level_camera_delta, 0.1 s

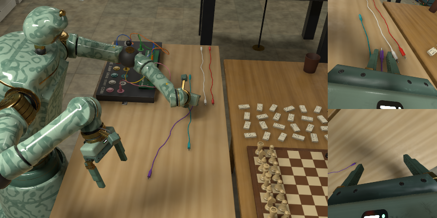R -146 847 817, 31 94 -15, -45 1 -89, 110. L 147 1042 1468, 43 50 75, 87 -1 -50, 23. Base. Camera 1840, 0 60 80, 100 -1 0

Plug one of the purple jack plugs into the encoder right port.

R500500500 L501506502500500499500 B500500500
